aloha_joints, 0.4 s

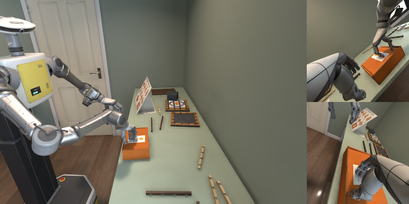R joints 47 29 -59 89 61 -56 -11, 637 -21 872, -2 -5 -100, 35 94 -6, 47, tips 13 18 134, 25 82 135, 6 81 135, -12 84 131. L joints 10 46 -52 132 -15 -68 65, 511 179 954, 34 -5 -94, -93 14 -34, 63, tips 12 -11 134, 25 -91 135, 6 -91 135, -11 -91 131. Torso joints 835. Base. Camera 875 -924 1524, -7 92 -39, 100 6 -2
[0.181, 0.798, -0.905, 2.298, -0.259, -1.181, 1.138, 0.61, 0.012, -0.011, 0.134, 0.025, -0.091, 0.135, 0.006, -0.091, 0.135, -0.011, -0.091, 0.131, 0.820, 0.508, -1.023, 1.560, 1.059, -0.985, -0.188, 0.45, 0.013, 0.018, 0.134, 0.025, 0.082, 0.135, 0.006, 0.081, 0.135, -0.012, 0.084, 0.131, 0.835, 0.000, 0.000, 0.000]

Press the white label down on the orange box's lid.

[0.180, 0.798, -0.905, 2.302, -0.260, -1.184, 1.138, 0.61, 0.012, -0.011, 0.134, 0.025, -0.091, 0.135, 0.006, -0.091, 0.135, -0.011, -0.091, 0.131, 0.839, 0.532, -1.010, 1.612, 1.060, -1.035, -0.142, 0.67, 0.012, 0.009, 0.134, 0.025, 0.096, 0.135, 0.006, 0.098, 0.135, -0.012, 0.093, 0.131, 0.835, 0.000, 0.000, 0.000]
